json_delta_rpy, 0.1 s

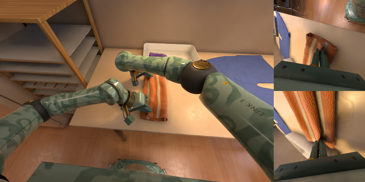R 629 -38 38, 33 -62 -71, -1 75 -66, 4. L 401 -29 39, 6 -67 -74, -4 74 -67, 5. Base. Head 5 55. Camera 212 6 462, 57 5 -82, 9 -100 0

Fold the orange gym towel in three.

{"right": {"position": {"x": -0.4, "y": 1.6, "z": 2.1}, "grip": 0.19}, "left": {"position": {"x": 0.2, "y": 1.6, "z": 1.7}, "grip": 0.18}}
